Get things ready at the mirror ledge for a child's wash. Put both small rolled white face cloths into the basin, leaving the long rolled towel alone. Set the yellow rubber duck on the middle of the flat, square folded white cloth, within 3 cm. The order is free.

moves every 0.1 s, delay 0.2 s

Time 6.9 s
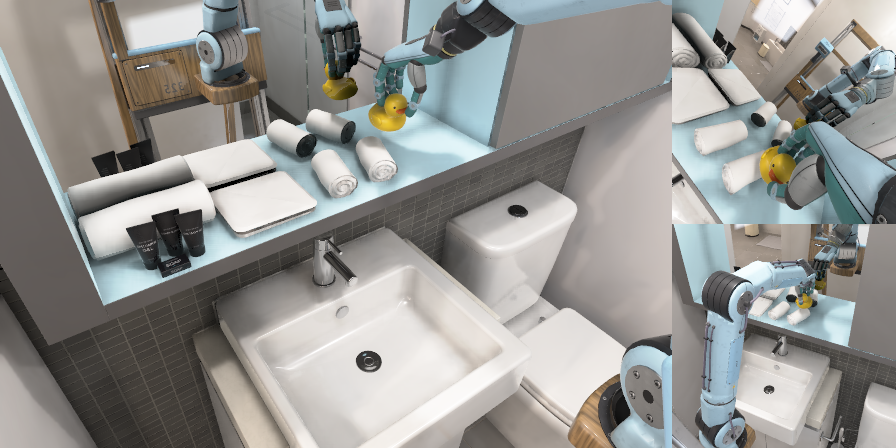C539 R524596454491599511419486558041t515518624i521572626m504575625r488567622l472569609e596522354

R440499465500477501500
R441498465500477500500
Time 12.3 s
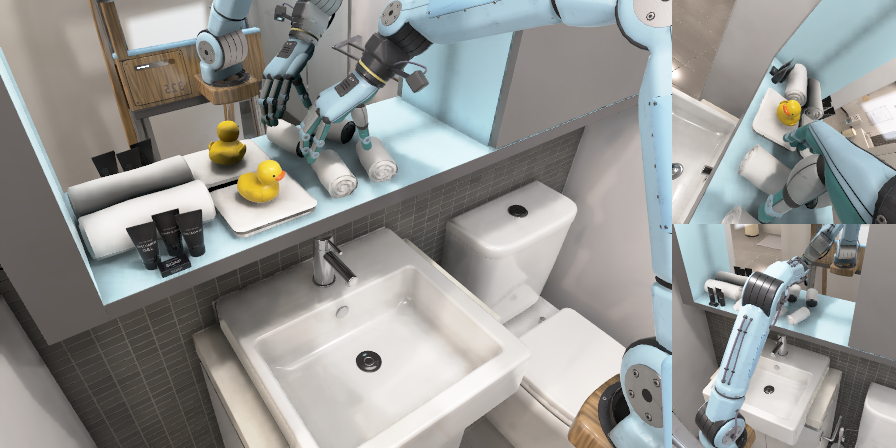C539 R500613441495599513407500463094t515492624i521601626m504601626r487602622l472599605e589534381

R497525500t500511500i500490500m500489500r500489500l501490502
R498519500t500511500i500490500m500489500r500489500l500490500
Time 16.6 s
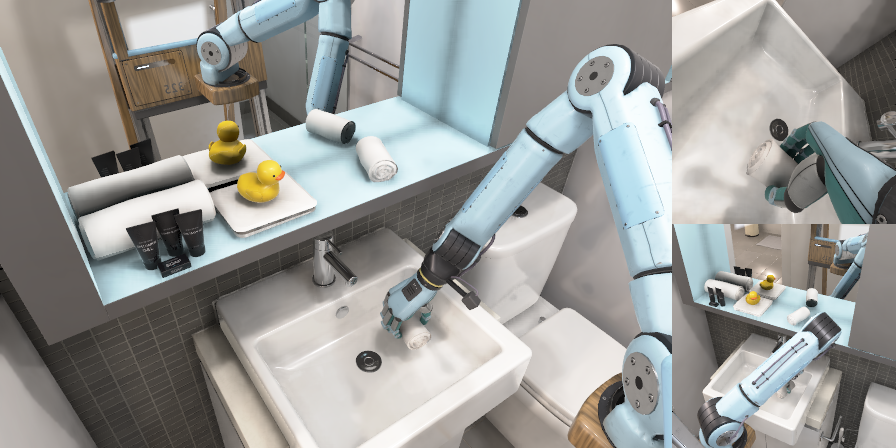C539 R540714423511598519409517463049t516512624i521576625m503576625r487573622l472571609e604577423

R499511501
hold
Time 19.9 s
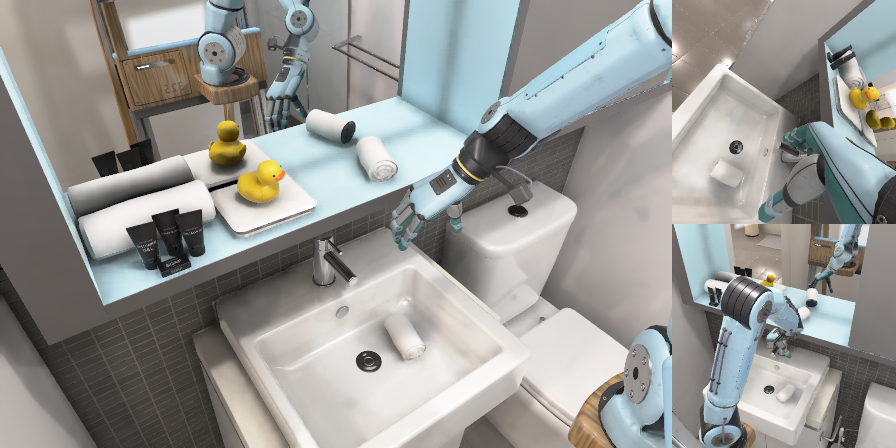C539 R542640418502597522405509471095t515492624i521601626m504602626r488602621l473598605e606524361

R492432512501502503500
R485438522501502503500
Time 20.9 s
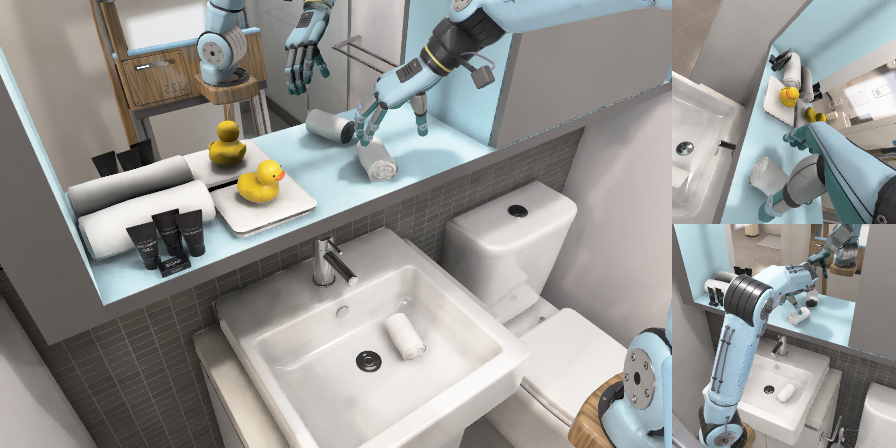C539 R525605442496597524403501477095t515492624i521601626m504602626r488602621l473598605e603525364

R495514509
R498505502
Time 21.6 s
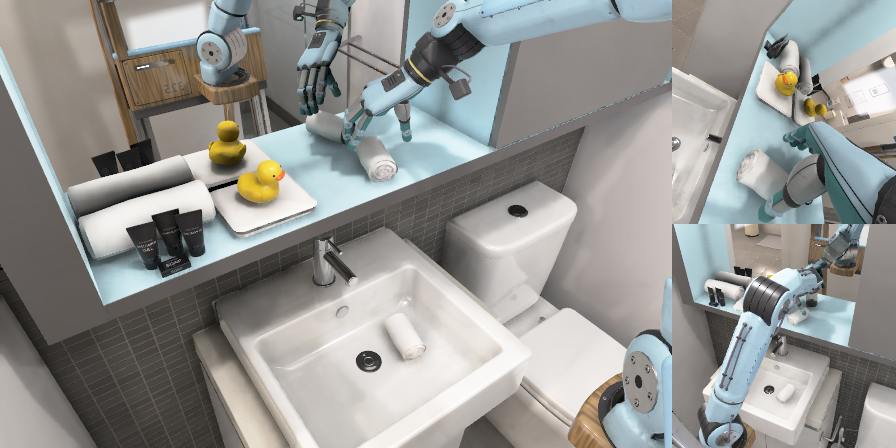C539 R519612452494597525402500478095t515492624i521601626m504602626r488602621l473598605e602530376

R500527506t500508500i500493500m500492500r500491500l500492503
R500527506t500510500i500491500m500490500r500490500l500493502
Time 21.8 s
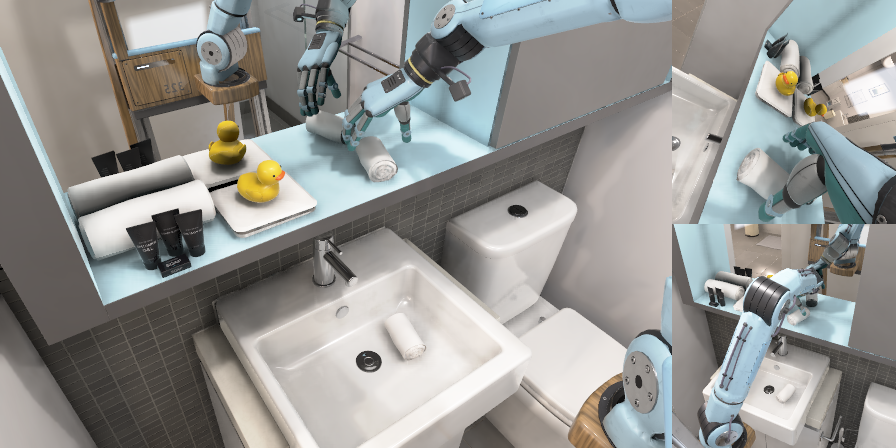C539 R519614452494597525402500478093t515493624i521600626m504601626r488601621l473595607e602530377

R500525505501499500500t500510500i500490500m500489500r500490500l500491501
R500519503t500511500i500490500m500489500r500489500l500490500
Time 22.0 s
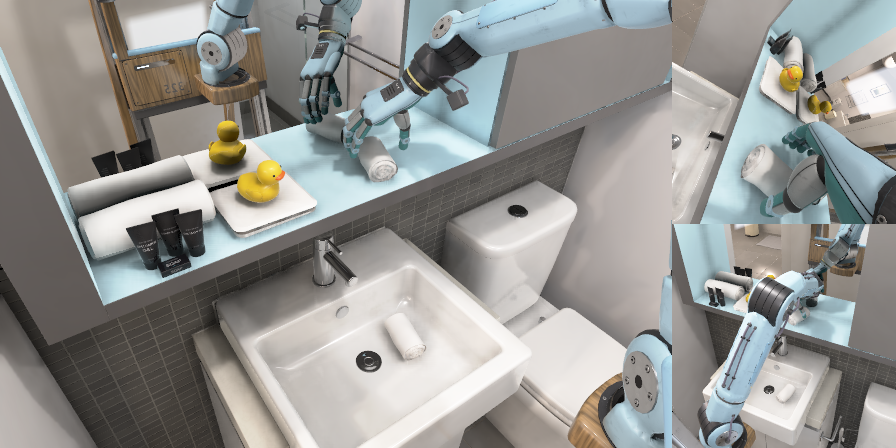C539 R519619454494597525403500477082t515499625i521595626m504596626r488595621l473590609e602532380

R500512502500499500500t500511500i500490500m500489500r500489500l500491500
Rt500511500i500491500m500489500r500489500l500497500
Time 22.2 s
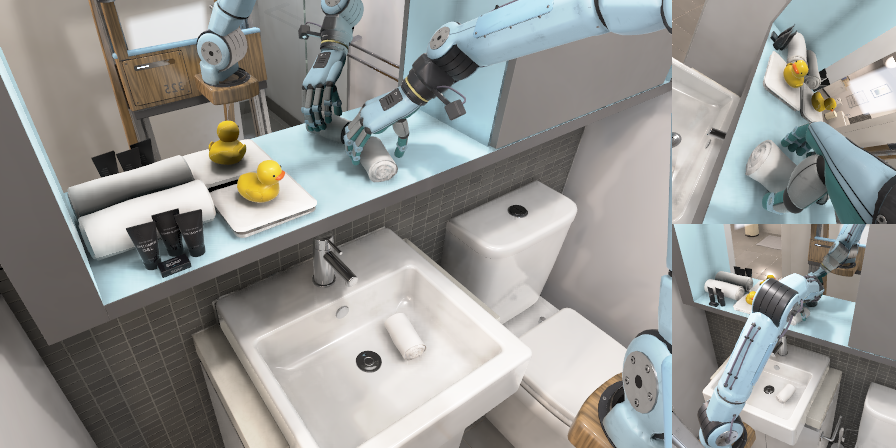C539 R519622454494597525403500477072t515503625i521590626m504591626r488590621l473586609e602534383

Rt500509500i500490500m500495500r500495500l500497500
R500500499t500503500i500496500m500494500r500495500
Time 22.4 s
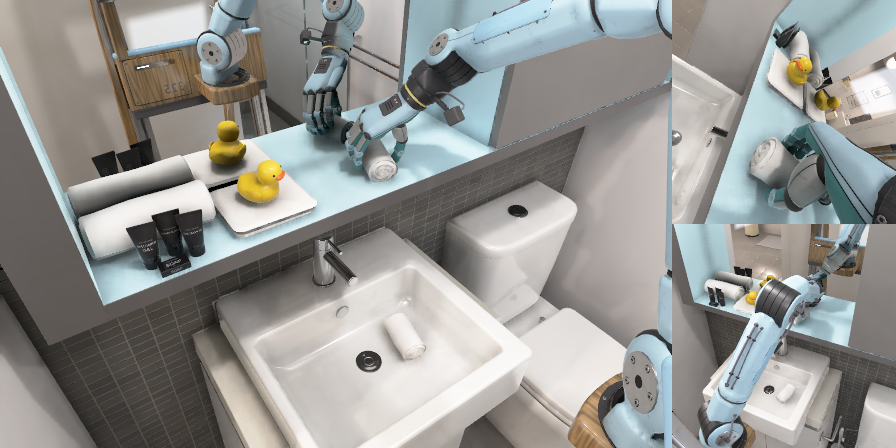C539 R519625455494597525403500476056t515511625i521583626m504582626r488582621l473579609e602535384

Rt500498500i500494500m500494500
Rt500505499i500496499m500497499r500495500l500498500
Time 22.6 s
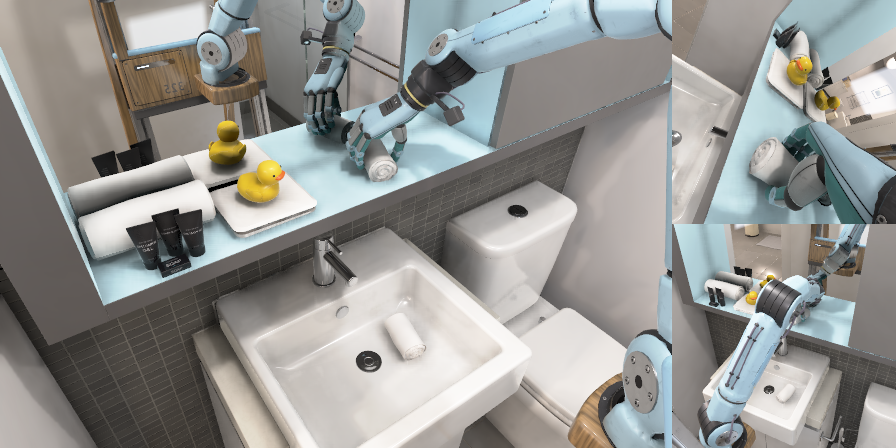C539 R519625455494597525403500476052t515512625i521579626m504580626r488578622l473578609e602535385

Rt500512499i500494499m500497499
Rt501518498i500493499m500496499r500497500l500498500
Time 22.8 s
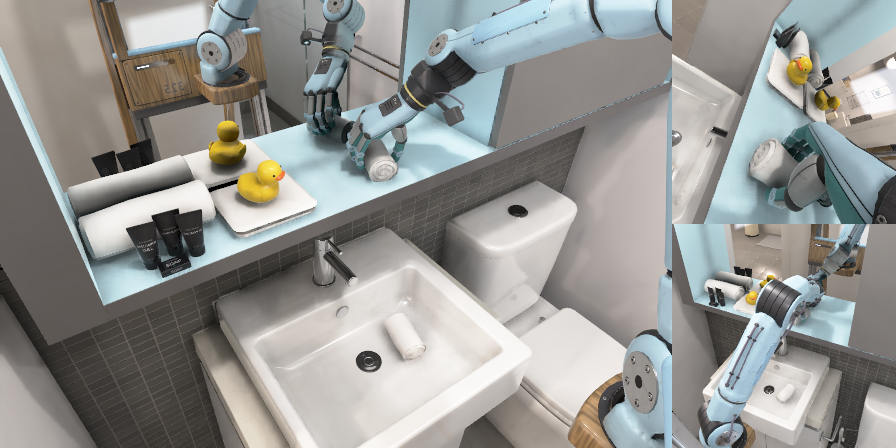C539 R519625455494597525403500476053t515510625i521578626m504578626r488576622l473577609e602535385

Rt501517498i500492499r500497500l500498500
Rt501517498m500495499r500496500l500498500
R500493497i500491499m500494499l500498500
R501482496
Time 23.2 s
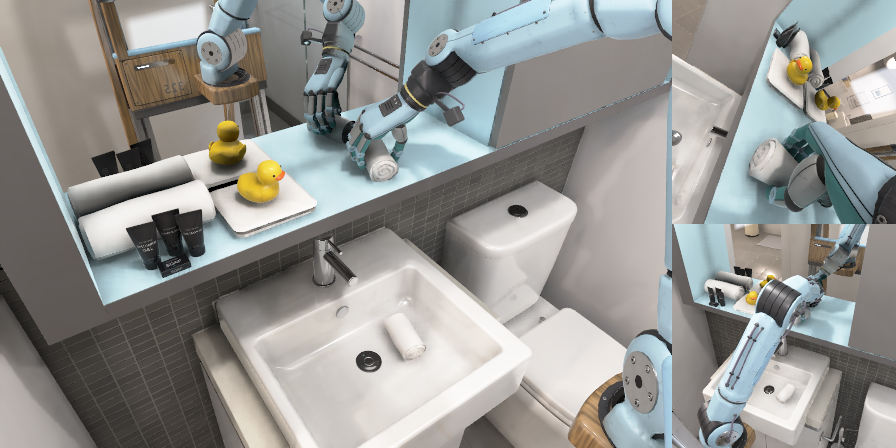C539 R519626455494597525403500476049t515513624i521577626m504578625r488575622l473575609e602535385

R503470488r500496499
R508461478501499499500t500517498l500499500
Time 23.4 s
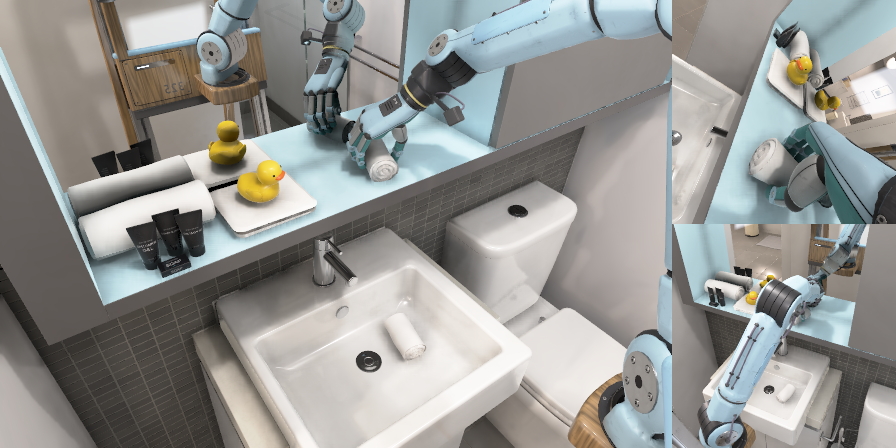C539 R519625455494597525403500476049t516513624i521576626m504577625r487574622l473573609e602535385

R514464463501498498500
R520475449501497498500r500496500
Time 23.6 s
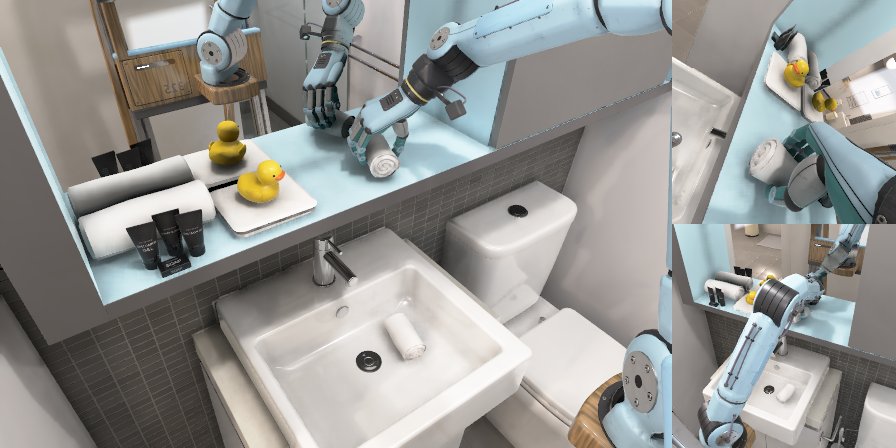C539 R519623455494597525403500476048t516513624i521576626m504577625r487574622l473573609e603533382

R523489440501496497500m500494499l500499500
R524501436501495497500
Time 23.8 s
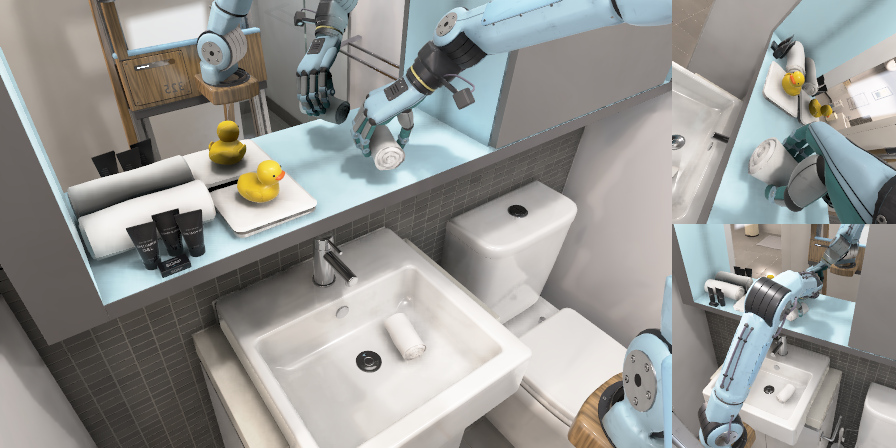C539 R521614449494597525403501475048t516513624i521576626m504576625r487573622l473572609e603529375

R521514437501494496500
R518527440501494496500i500491499
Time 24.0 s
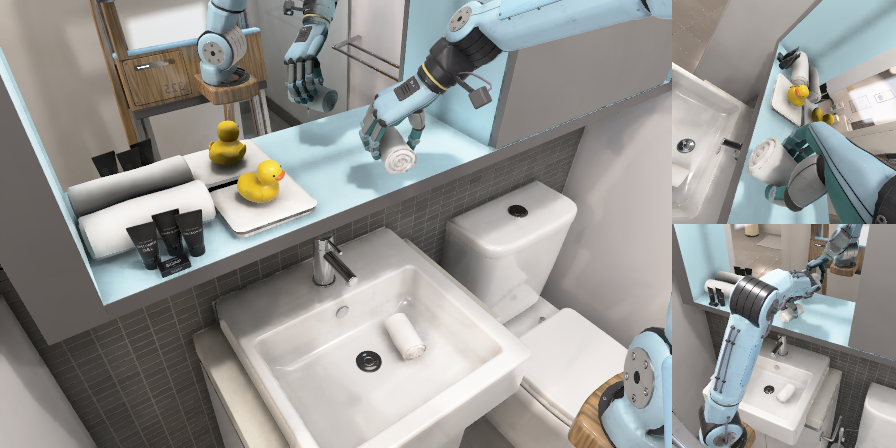C539 R524612442495596526403502474048t516513624i521576626m504576625r487573622l473572609e604525364

R511539447501494496500t500518498
R505550457501494496500
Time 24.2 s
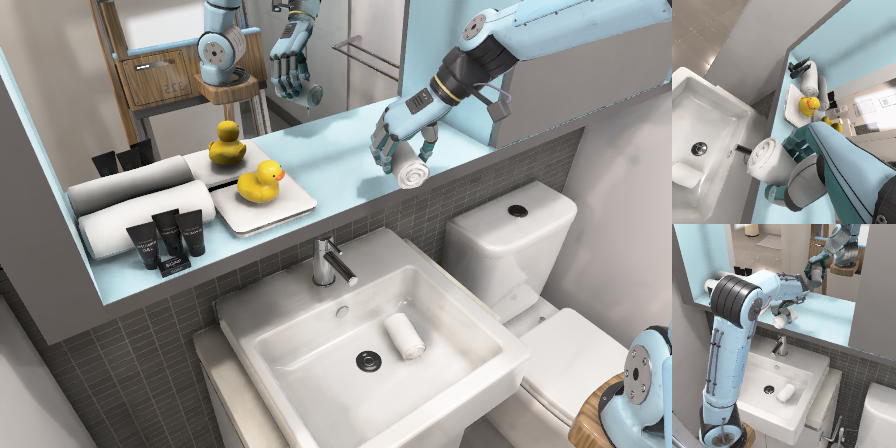C539 R530613428496596527405504470048t516513625i521576626m503576625r487573622l473571609e604522354

R498558468501494496500
R493564478501495497500i500491498r500496499l500499500
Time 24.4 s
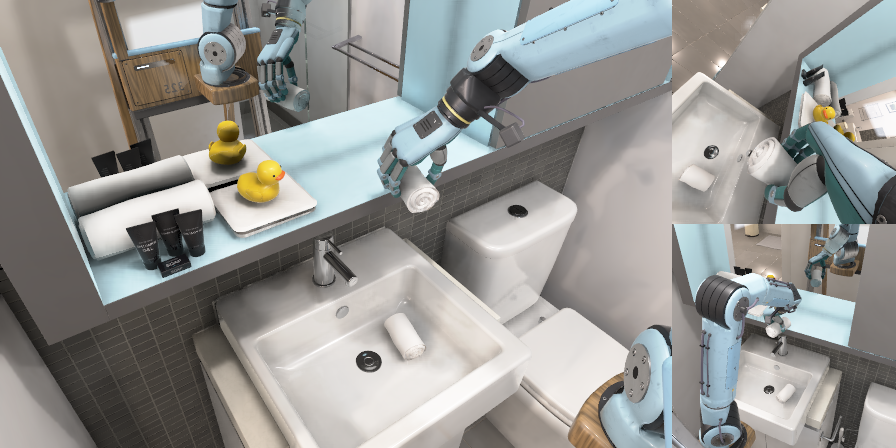C539 R532620419497596528406507467048t516513625i521575626m503576625r487573622l473571609e602520347

R490566485501495497500
R488567488501495497500
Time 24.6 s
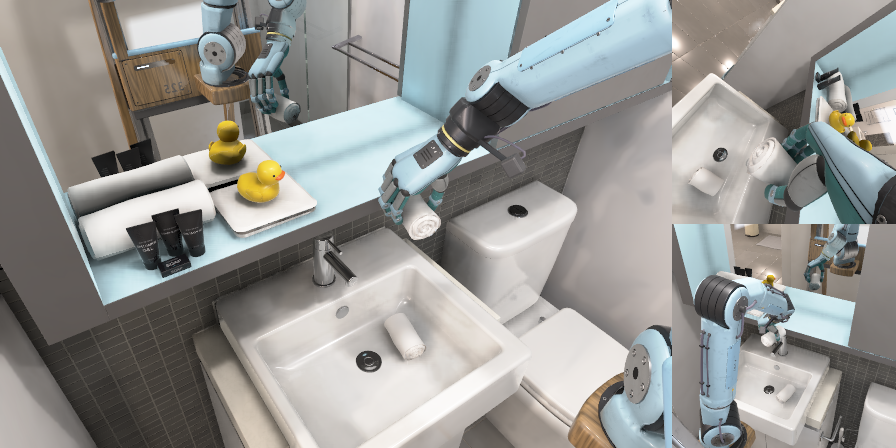C539 R532629413499596528407509464048t517513625i521575626m503576626r487573622l473571609e602521349

R487566489501495497500
R487567490501495497500
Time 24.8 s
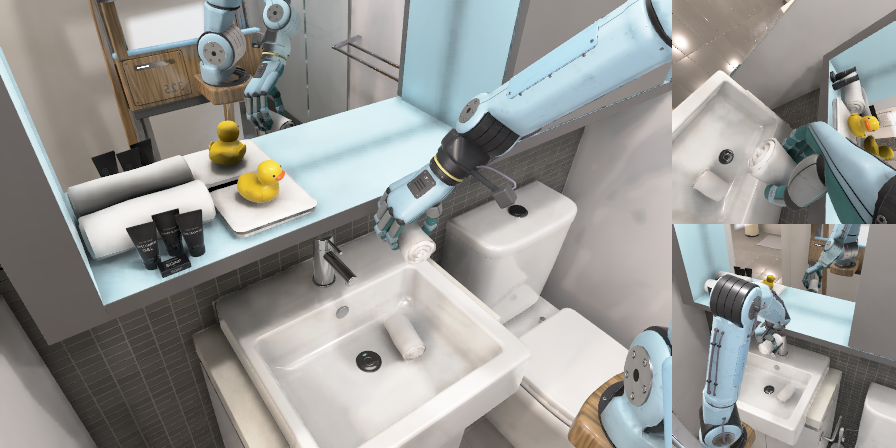C539 R531641410500596529409511461047t517513625i521575625m503576625r487572622l472571609e603523359

R487567491501496498500
R488567493501495498500
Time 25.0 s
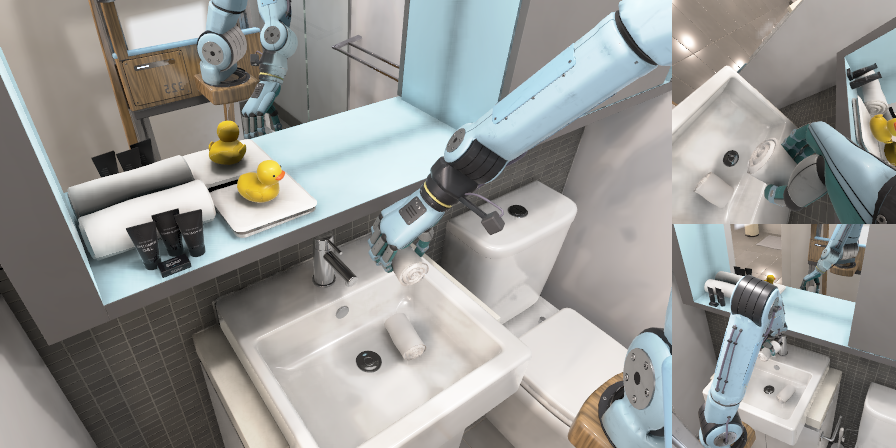C539 R528653408501596529410513458047t517513625i521575625m503576625r487572622l472571609e603528371

R489567495501496498500
R490567498501497498500
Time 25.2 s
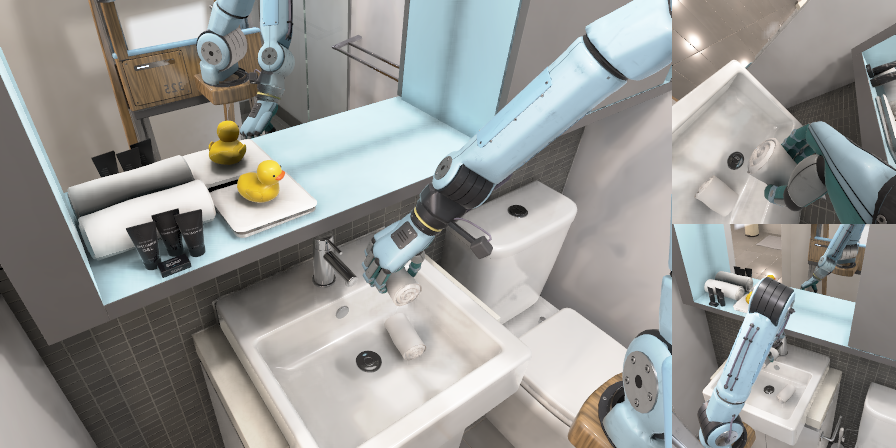C539 R527661407501596529411515457047t517513625i521575625m503576625r487572622l472571609e601534384

R490568500
R491568502
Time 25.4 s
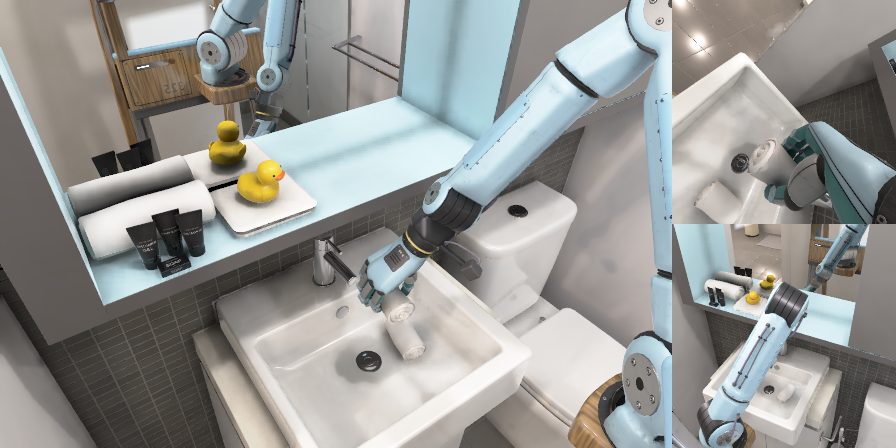C539 R524676406502595530413516454047t517513625i521575625m503576625r487572622l472571609e599543396

R492567505e495574553
R493566507
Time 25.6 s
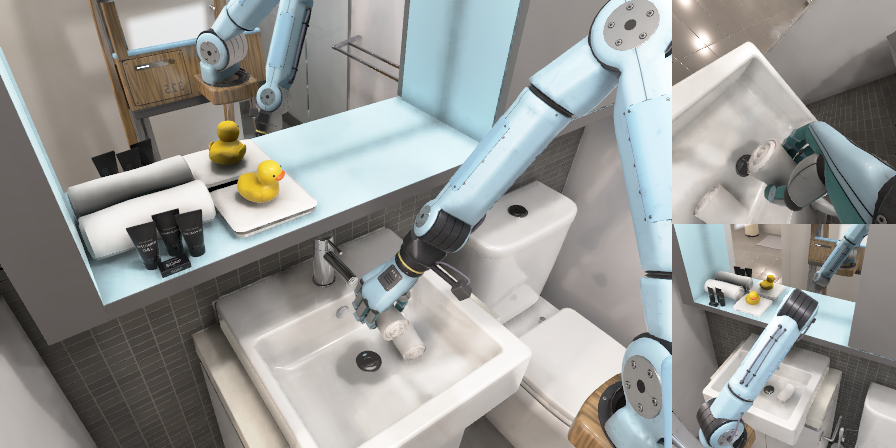C539 R523688406503595530414517453047t517513625i521575625m503576625r487572622l472571609e596554406

R494562508
R495556507
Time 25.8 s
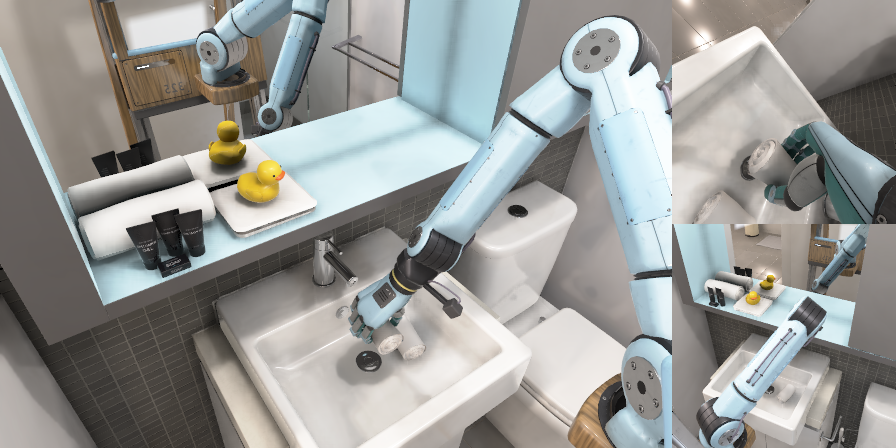C539 R521697407503595530414517453047t517513625i521575625m503576625r487572622l472571609e594566416

R496546505
R496535504
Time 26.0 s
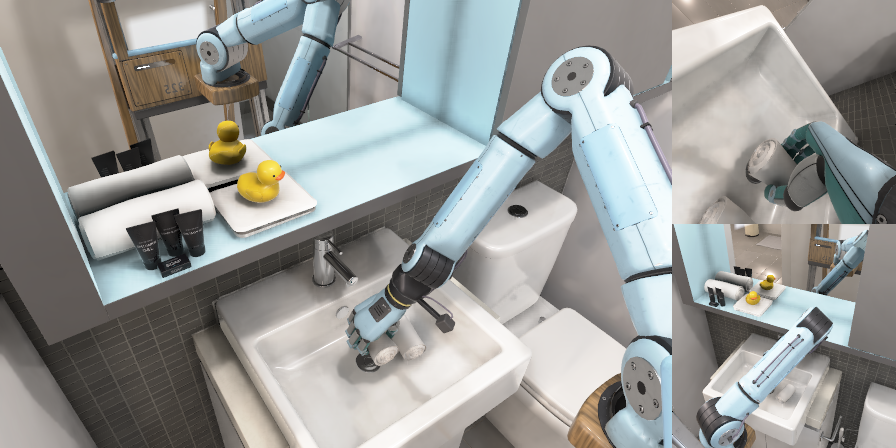C539 R520711409503595530414517453047t517513625i521575625m503576625r487572622l472571609e593578423

R498522503
R499511502
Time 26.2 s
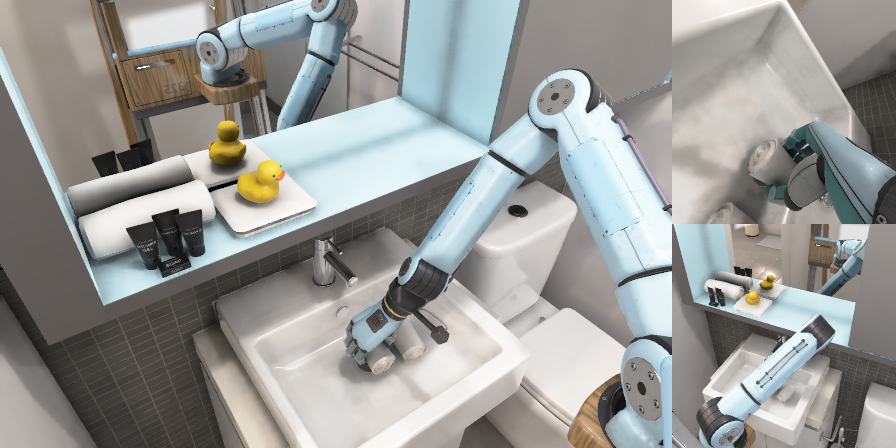C539 R519720410503595530414517453047t517513625i521575625m503576625r487572622l472571609e592588427

hold
hold
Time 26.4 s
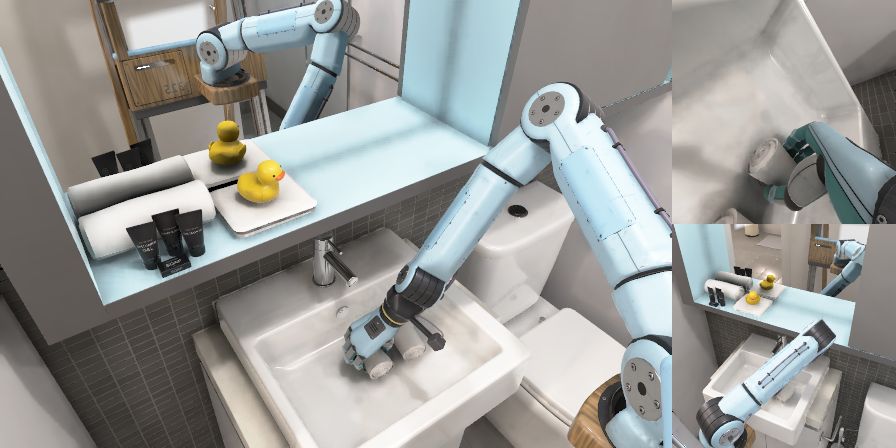C539 R518725411503595530414517453047t517513625i521575625m503576625r487572622l472571609e592593429

R500499499
hold
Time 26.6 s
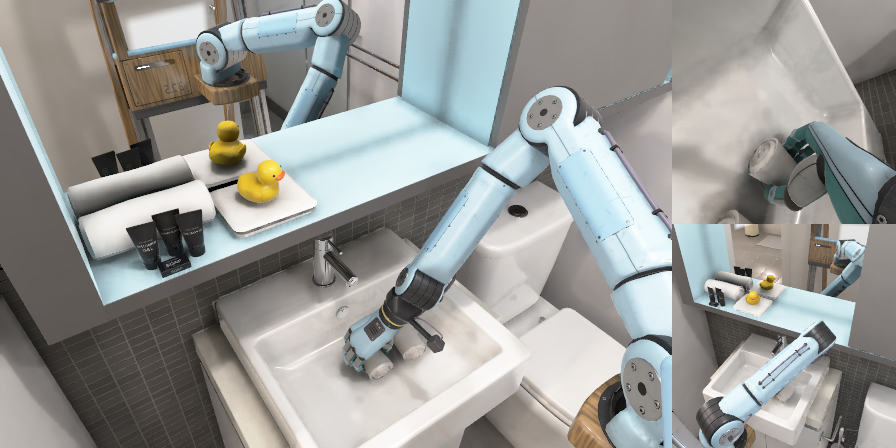C539 R518726411502595531414517453047t517513625i521575625m503576625r487572622l472571609e592594429

hold
R500498499t499512499i500497500m501499500r500502500l500505501
Rt499500500i500508500m501508500r500512500l500513501
R500497499t498492500i500514500m500514500r501517500l500519499
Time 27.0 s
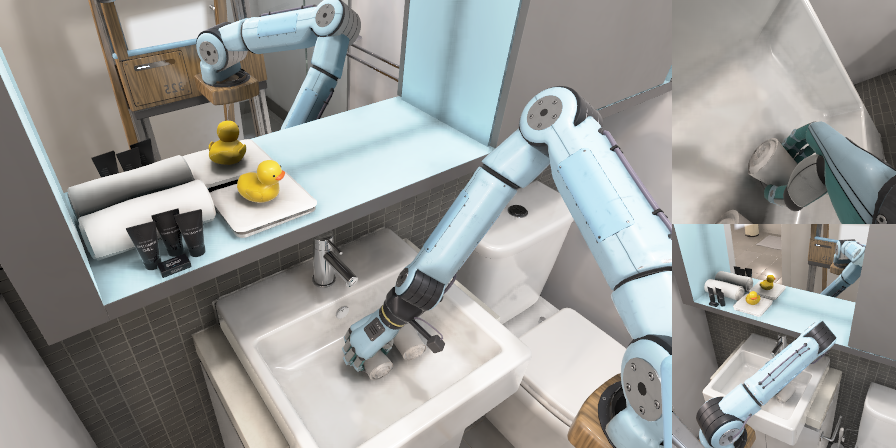C539 R518726411502595531413517453047t517513625i521575625m503576625r487572622l472571609e592594429

R500495499t499490499i500513499m500513499r501515499l501514498
R500488499t499491499i500509499
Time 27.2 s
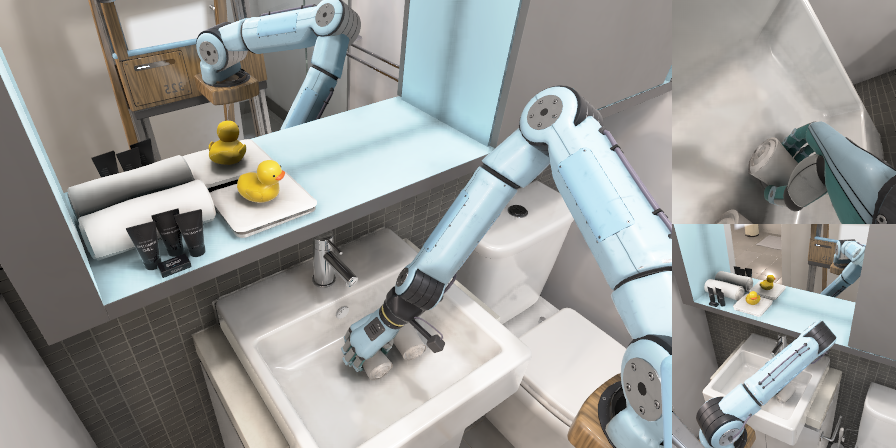C539 R518726411502595531413517453054t516512625i521580626m504581626r487579622l472580611e592594429

R501480499t500496500i500503500m500503500e503482494
R501470498t500499500l500501500
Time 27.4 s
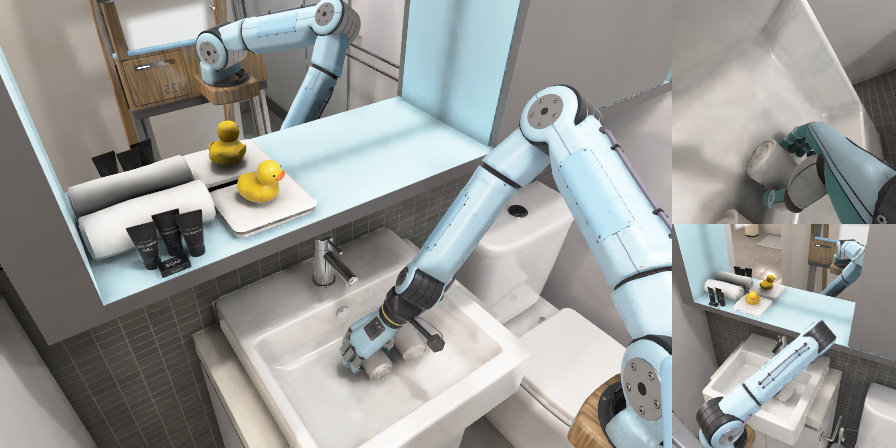C539 R518725411502595531414517453069t515505624i521589625m504590625r488589622l473590609e592593429

R502460497m500499500
R504450494l500501500
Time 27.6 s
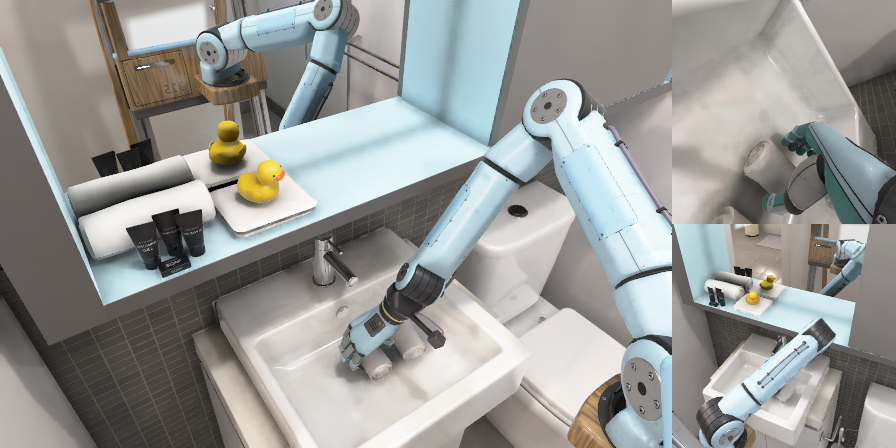C539 R518722411502595530414517453074t515503624i521591625m504591625r488591621l473590608e592590428

R507443489l500501500
R510440484
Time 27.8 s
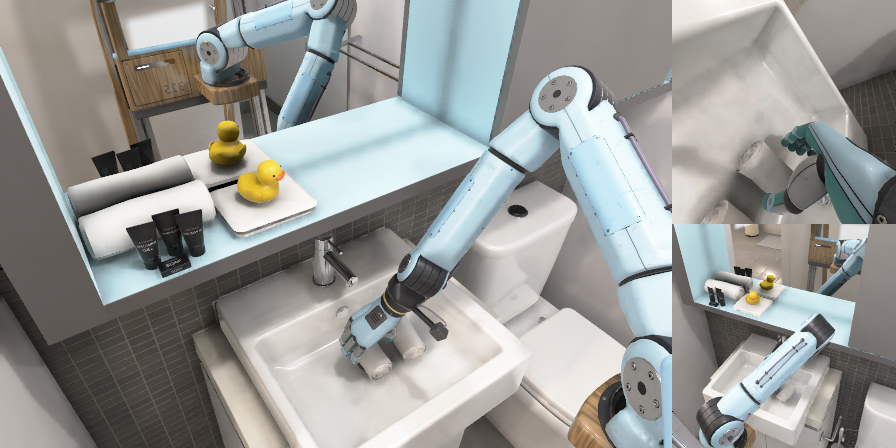C539 R519717411502595531413517453073t515503624i521591625m504591625r488591621l473591608e592584426

R512440480
R513444478
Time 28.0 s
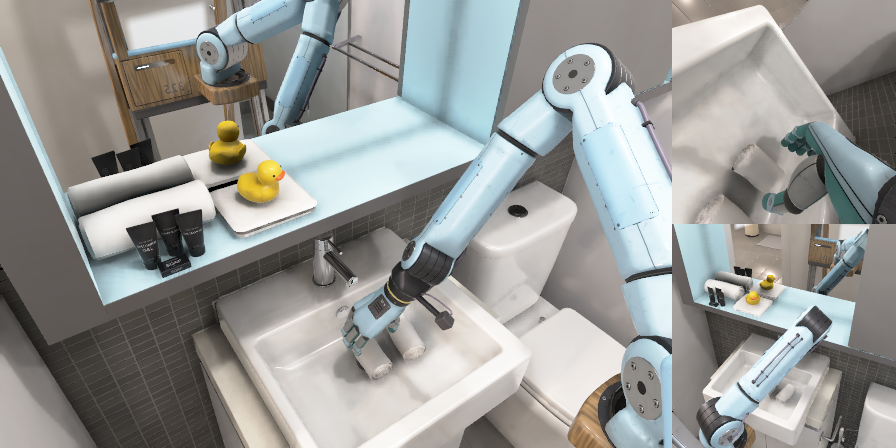C539 R519707409502595531413517453073t515503624i521591625m504590625r488591621l473592608e593574421

R514448479
R512457482
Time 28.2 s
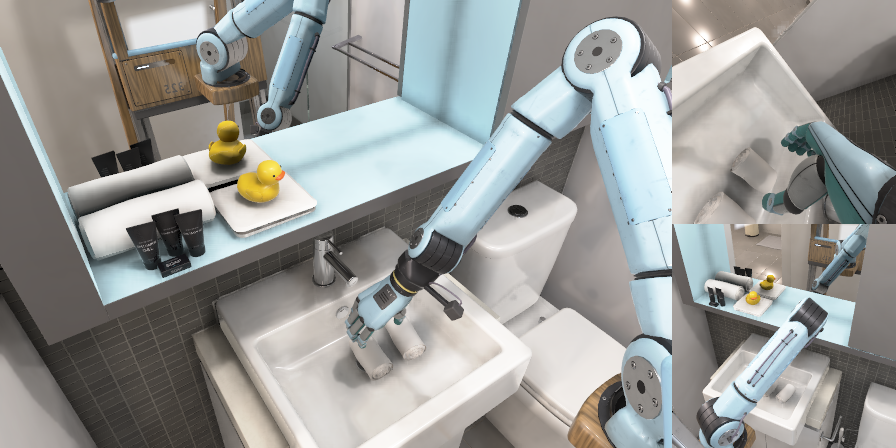C539 R522694405502595531413517453073t515503624i521591625m504590625r488591621l473591609e595563414

R510465486
R505479491
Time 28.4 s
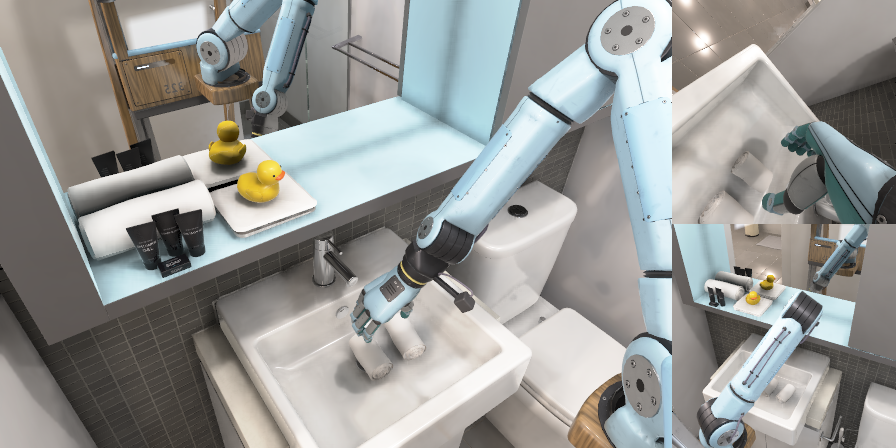C539 R524688403502595531414517453073t515503624i521591625m504590625r488591621l473591609e597554407

R503489495
hold
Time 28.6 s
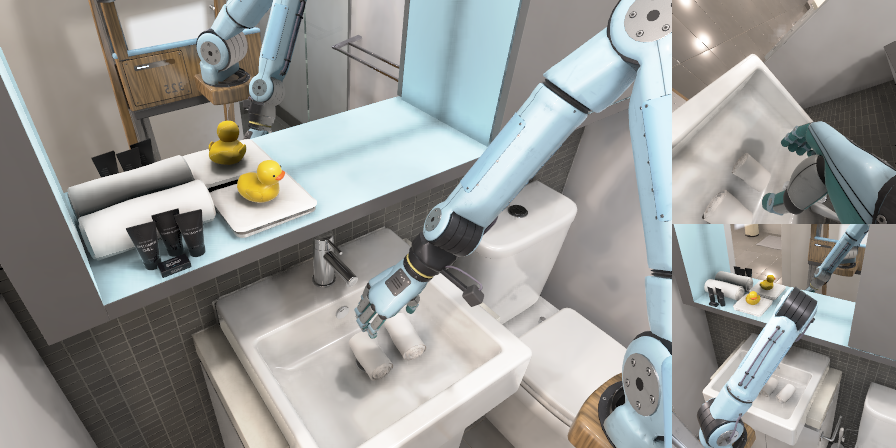C539 R526681400502595531413517453073t515503624i521591625m504590625r488591621l473591609e599547400

hold
hold
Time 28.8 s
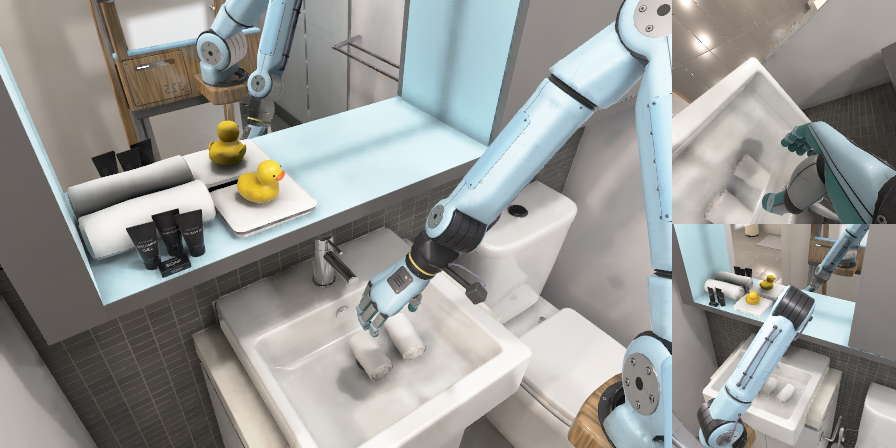C539 R526679399502595531414517453073t515503624i521591625m504590625r488591621l473591609e600545398

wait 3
R499499500
hold
hold
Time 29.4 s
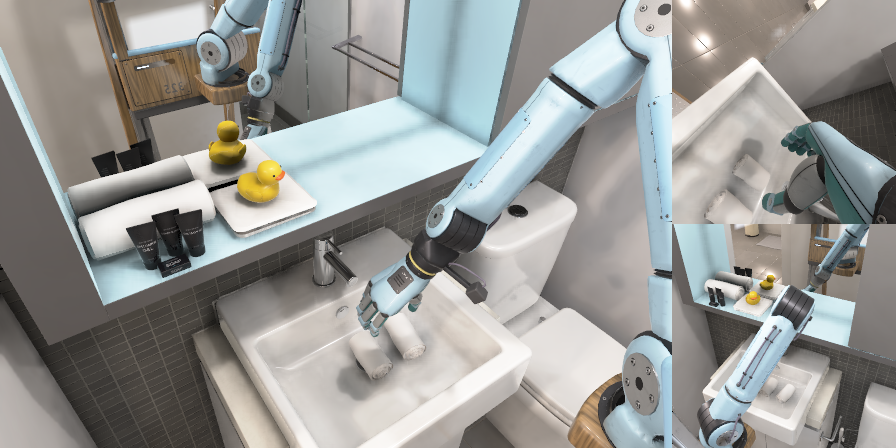C539 R526679399502595531414517453073t515503624i521591625m504590625r488591621l473591609e600545398

hold
hold
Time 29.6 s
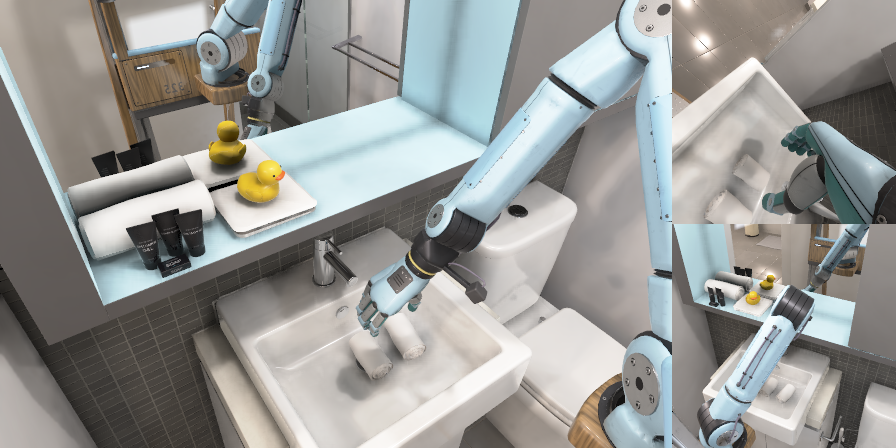C539 R526679399502595531414517453073t515503624i521591625m504590625r488591621l473591609e600545398

hold
hold
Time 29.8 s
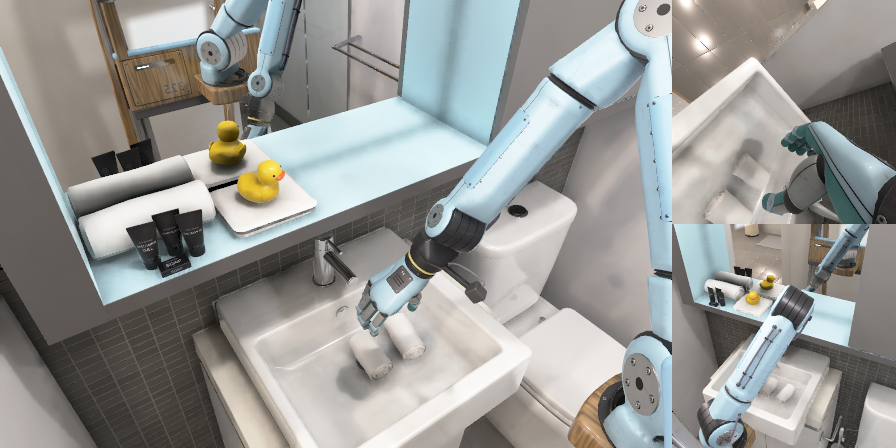C539 R526679399502595530414517453073t515503624i521591625m504590625r488591621l473591609e600545397

hold
hold
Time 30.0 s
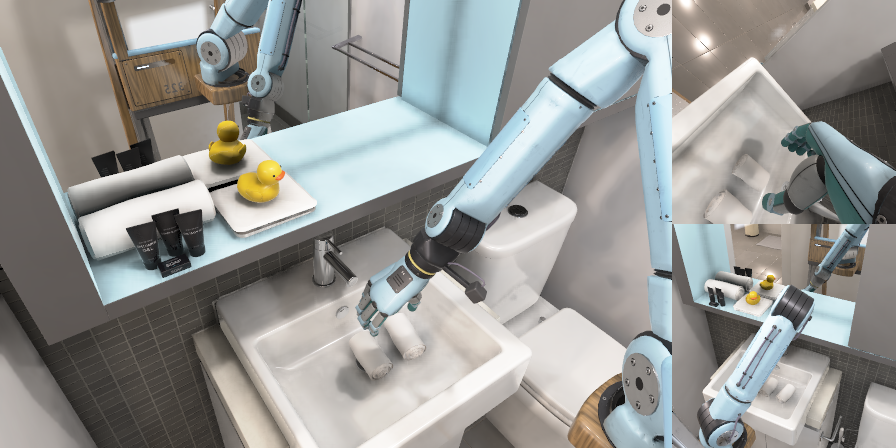C539 R526679399502595531414517453073t515503624i521591625m504590625r488591621l473591609e600545398

hold
hold
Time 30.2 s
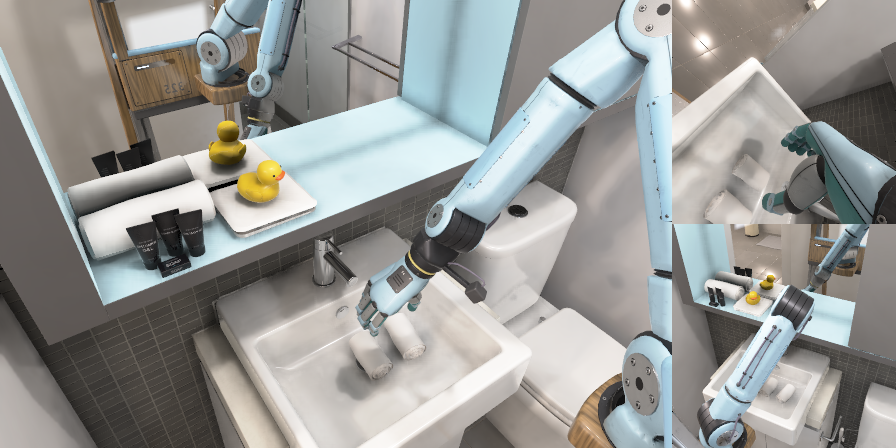C539 R526679399502595531414517453073t515503624i521591625m504590625r488591621l473591609e600545398

hold
hold
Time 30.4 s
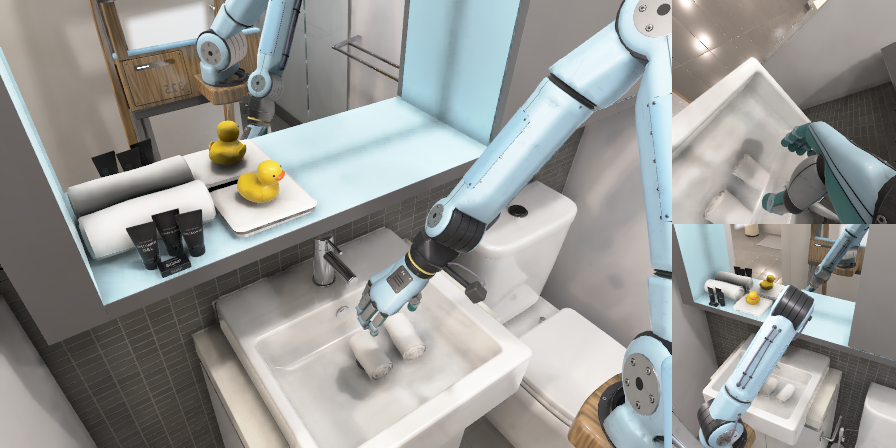C539 R526679399502595531414517453073t515503624i521591625m504590625r488591621l473591609e600545398

done
